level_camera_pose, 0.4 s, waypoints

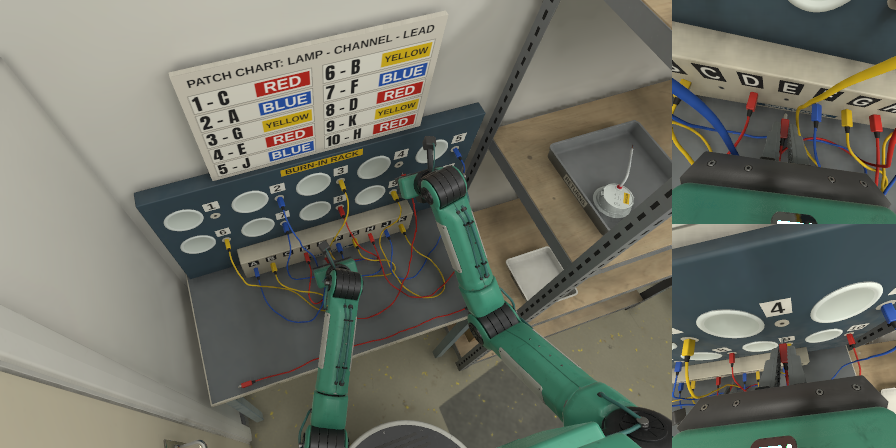R 184 937 638, -21 76 61, 95 0 32, 11. L -13 1191 520, -20 76 61, 95 -1 32, 11. Base. Camera 2031, 1 88 48, 100 -1 0
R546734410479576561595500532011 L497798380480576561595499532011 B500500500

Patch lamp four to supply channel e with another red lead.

R546734412480577560595500532000 L496798382480577561595499531000
